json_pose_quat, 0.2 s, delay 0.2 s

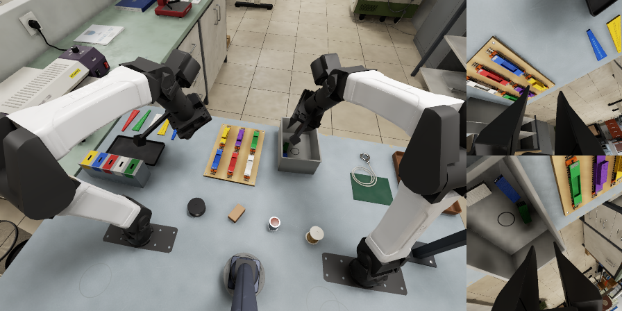R 432 -99 111, 39 27 -88, 19 91 37, 27. L 330 226 150, 41 -14 -90, 75 61 25, 40. Camera -87 12 636, 59 10 -80, 16 -99 0
{"right": {"position": [0.432, -0.099, 0.111], "rotation": [0.181, 0.131, 0.960, 0.167], "gripper": 0.027}, "left": {"position": [0.330, 0.226, 0.150], "rotation": [0.221, 0.439, 0.870, 0.032], "gripper": 0.040}}

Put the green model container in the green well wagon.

{"right": {"position": [0.435, -0.100, 0.075], "rotation": [0.192, 0.132, 0.957, 0.172], "gripper": 0.026}, "left": {"rotation": [0.220, 0.440, 0.870, 0.032]}}
